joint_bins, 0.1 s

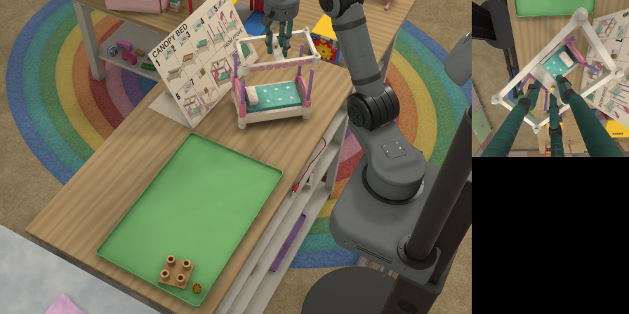R joints 43 -14 31 77 -25 86 -5, 535 -301 296, 0 1 -100, 75 66 0, 38. Torso joints 785. Base. Camera -39 952 1496, 31 -54 -78, -87 -49 -1

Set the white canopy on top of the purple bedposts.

128 128 130 128 129 126 129 56 128 128 128 128
